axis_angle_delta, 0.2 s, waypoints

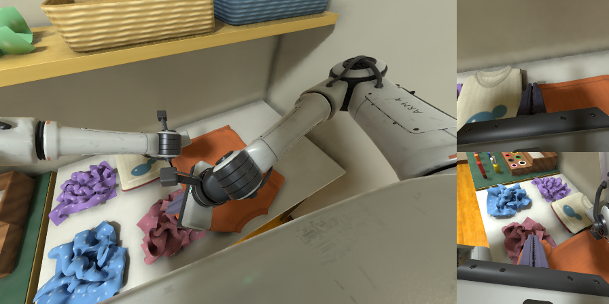R 313 69 902, 26 58 -78, 92 -40 0, 3. L 610 57 837, 70 10 -71, 15 -99 0, 3. Base. Head -20 52. Camera 141 -26 1312, 58 -21 -79, -34 -94 0

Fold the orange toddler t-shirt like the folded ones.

right position: 0.3 -2.2 1.0; rotation: 0.84 -0.41 0.36 0.2; gripper: 0.2
left position: 0.2 -0.5 0.4; rotation: 0.48 0.19 -0.86 0.4; gripper: 0.0
base: 0.0 0.0 0.0
head: 0.0 -0.4
